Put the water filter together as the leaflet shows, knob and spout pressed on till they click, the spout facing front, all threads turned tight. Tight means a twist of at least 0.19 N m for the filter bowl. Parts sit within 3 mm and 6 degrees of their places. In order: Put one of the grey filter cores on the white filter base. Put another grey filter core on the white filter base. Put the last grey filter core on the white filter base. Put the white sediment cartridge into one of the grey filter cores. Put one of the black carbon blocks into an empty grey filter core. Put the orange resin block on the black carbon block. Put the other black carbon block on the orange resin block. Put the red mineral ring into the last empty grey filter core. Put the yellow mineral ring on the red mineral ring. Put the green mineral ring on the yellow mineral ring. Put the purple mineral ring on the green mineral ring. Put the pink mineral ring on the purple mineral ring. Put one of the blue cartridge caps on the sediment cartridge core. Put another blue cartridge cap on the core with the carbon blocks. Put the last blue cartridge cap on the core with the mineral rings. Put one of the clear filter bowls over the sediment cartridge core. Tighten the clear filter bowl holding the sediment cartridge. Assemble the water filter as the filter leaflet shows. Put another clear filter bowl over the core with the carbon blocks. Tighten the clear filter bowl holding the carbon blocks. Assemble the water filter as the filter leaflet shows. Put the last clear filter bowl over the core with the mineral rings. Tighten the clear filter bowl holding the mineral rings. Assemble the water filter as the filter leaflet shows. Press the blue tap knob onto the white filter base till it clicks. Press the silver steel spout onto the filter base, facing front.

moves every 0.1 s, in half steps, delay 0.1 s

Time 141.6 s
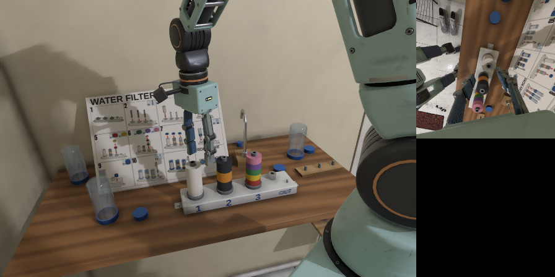C528 R482582392501600500434500575061e524460336

R404520475e442524499
R404526475
R407532478
R411542477
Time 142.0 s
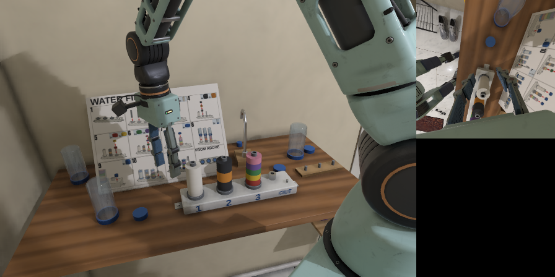C528 R464587387501600500434501575060e514464336

R416552479
R430564482
R448572487
R472560493
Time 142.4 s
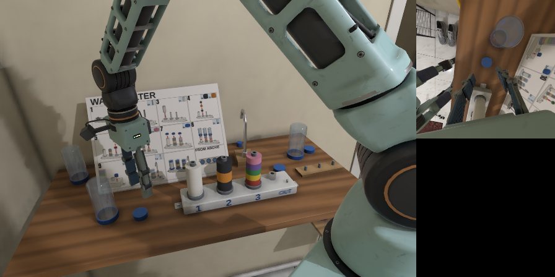C528 R446602383501600500434501575060e497476339

R489540498
R498518501
hold
hold
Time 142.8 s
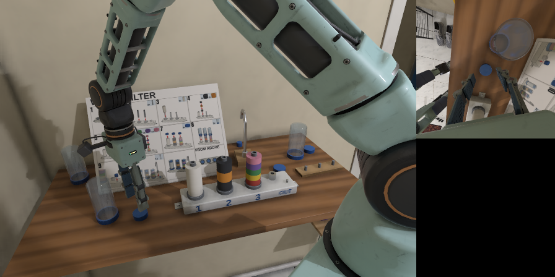C528 R444607383500600500434500575061e495479340

hold
hold
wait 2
R501518502
R501536502
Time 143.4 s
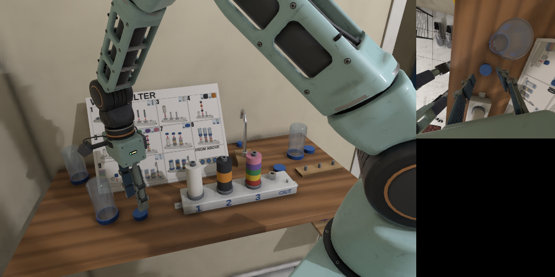C528 R444607383500600500434500575060e494480341

R500544500e480522505
R500540500
R500532500
R501524502
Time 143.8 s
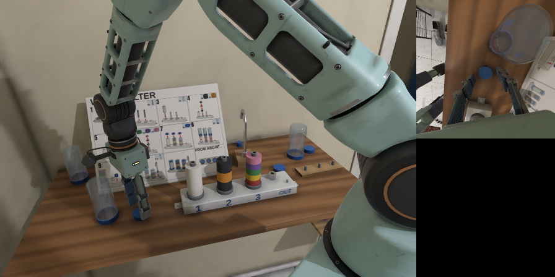C528 R444616383500600500434500575060e491484342

R500512500
hold
hold
R500500500500500500472
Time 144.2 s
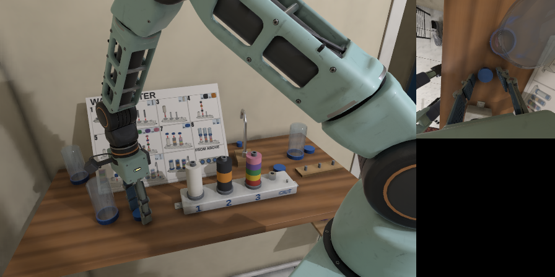C528 R444618383500600500434500575060e490485343

hold
hold
hold
hold
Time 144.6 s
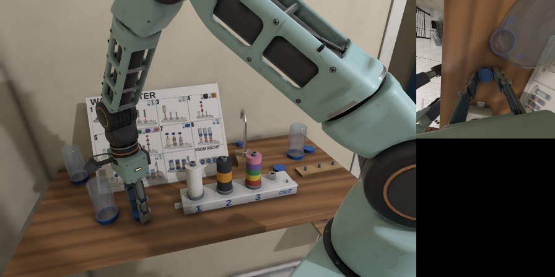C528 R444618383500600500434500575039e490485343

hold
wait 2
R504480501500500500490
R510456503
R528432507
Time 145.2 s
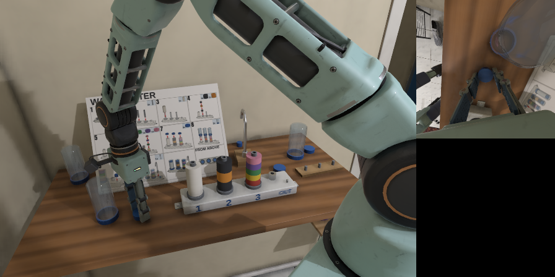C528 R445617383500600500434500575039e491484343

R546422511
R559418515
R564420518
R566422517e560452478
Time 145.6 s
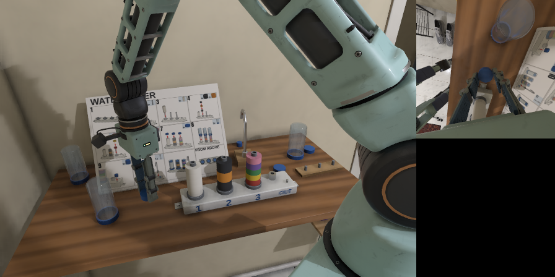C528 R455599386499600500434499575039e506470339

R567422516
R567428516
R564440518
R550466514
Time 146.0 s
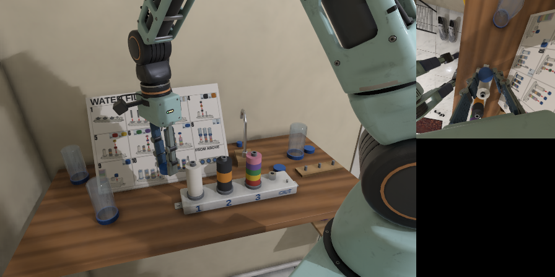C528 R470582389499600500434499575039e520461335

R532490508
R514502504
hold
hold
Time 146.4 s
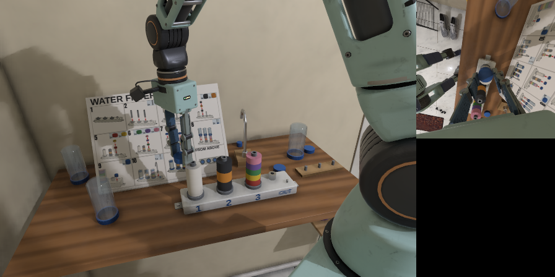C528 R476580391500600500434500575039e522460335

hold
hold
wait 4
R520504510
R538508516
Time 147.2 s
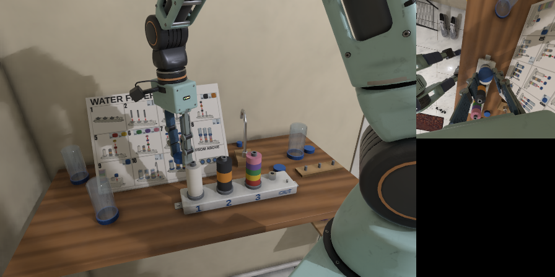C528 R476580391500600500434500575039e522460335

R533510516
R518510508
R508514504
R503516501
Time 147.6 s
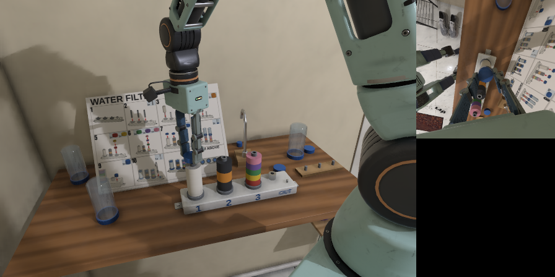C528 R482582394500600500434500575039e523460336

R500518500
R500520500
R500514500
hold
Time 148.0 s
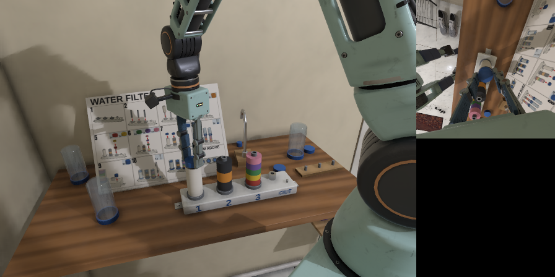C528 R482586394500600500434500575039e522461337

hold
R500502500500500500521
hold
hold
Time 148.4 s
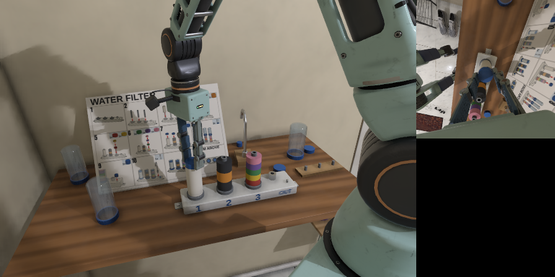C528 R482586394500600500434500575043e521461338

hold
hold
hold
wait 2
R506480504
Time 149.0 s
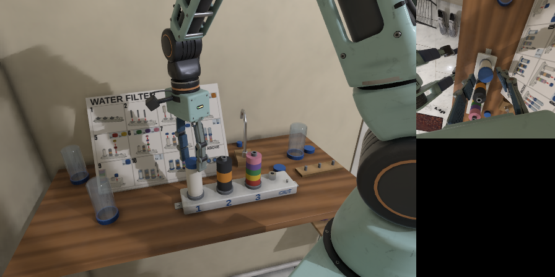C528 R482586394500600500434500575060e521461338

R519462510
R549462525
R576472541
R591482548
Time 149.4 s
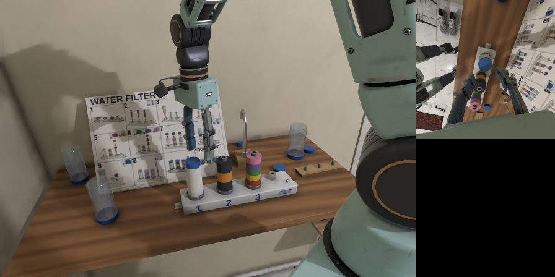C528 R492579399500600500434500575060e528458337

R595490551
R595500551
R592508550e510504522
R591518548e504508528
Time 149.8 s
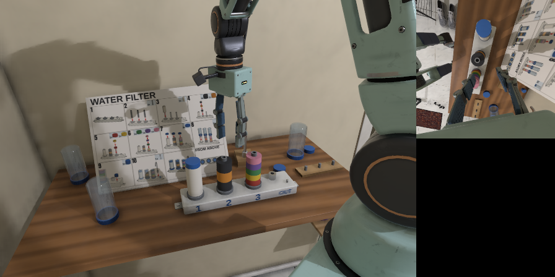C528 R513578410499600500434500575060e533458341

R590528549
R585538548502500499500
R583548547
R576558541
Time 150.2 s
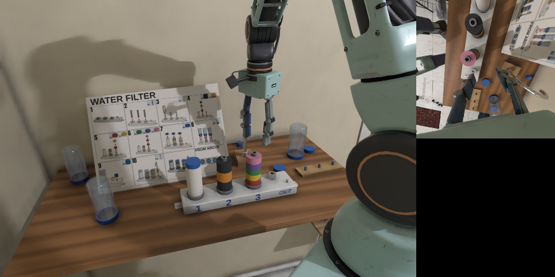C528 R532586420499600500434500575060e534462352

R571568538
R565574534
R555572529
R539558520
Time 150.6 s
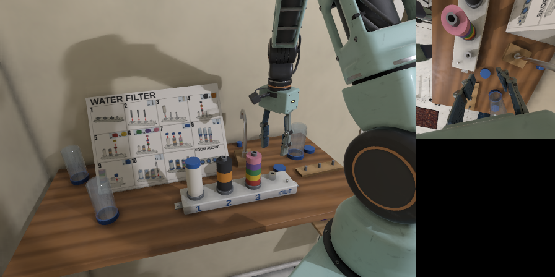C528 R545600427500600499434500575060e536468363

R524538513
R510518505
R503504501e492504503
hold
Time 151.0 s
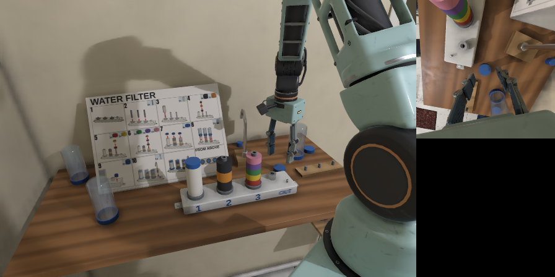C528 R549607430500600500434500575060e538473370

hold
hold
hold
hold
R500518500
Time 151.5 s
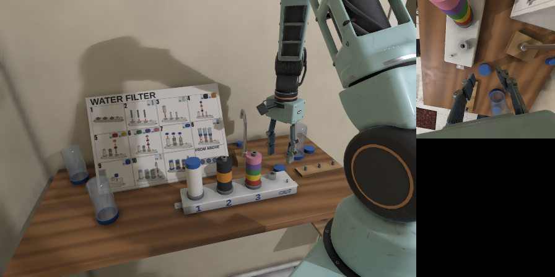C528 R549607430500600500434500575060e537473370

R501534497
R501542497
R502540499
R500532500
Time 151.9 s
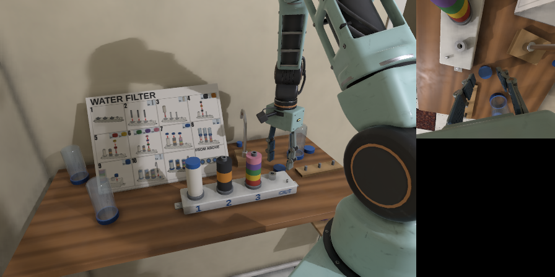C528 R549615429500600500434500575060e537477375

R500522500
R500510500
R500504500
hold
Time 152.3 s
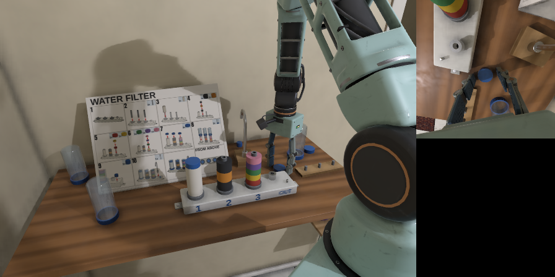C528 R549618429500600500434500575060e537479377

hold
R500500500500500500472
hold
hold
hold
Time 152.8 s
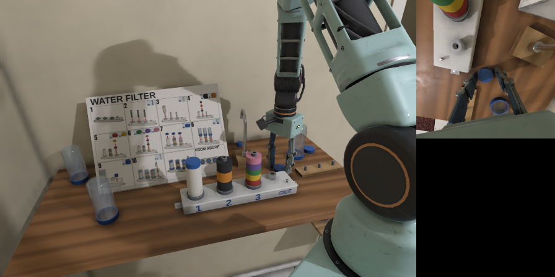C528 R549618429500600500434500575046e537479377

hold
hold
hold
R500500500500500500490
hold
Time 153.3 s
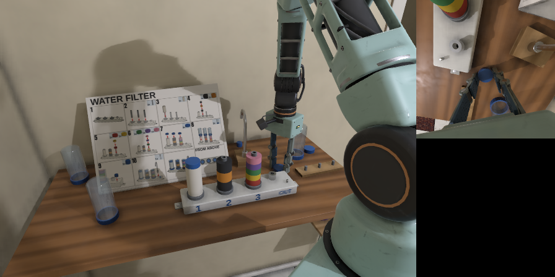C528 R549618429500600500434500575039e537479377

hold
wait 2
R500480500
R499456498
R494428494
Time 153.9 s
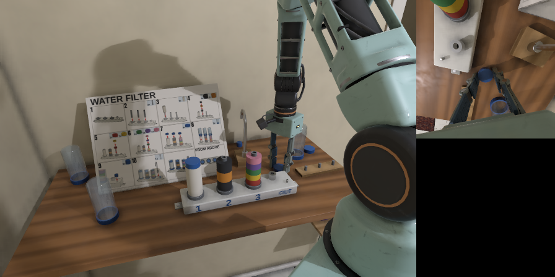C528 R549616429500600500434500575039e537476374

R485412488
R471408478e487454433
R459414468
R447424459497500499500
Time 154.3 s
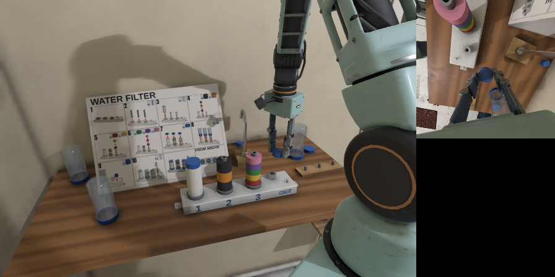C528 R545597426500600501434499575039e536466359

R441434453
R433446450
R427456445
R422464443
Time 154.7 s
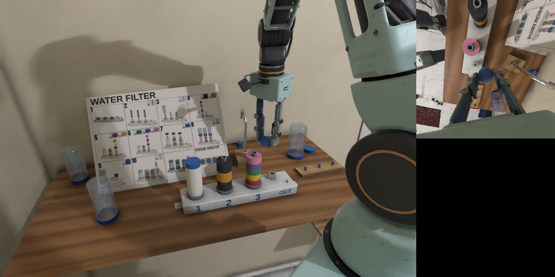C528 R531583416500600501434500575039e536459344

R422472441
R422480441
R421488439
R422498443
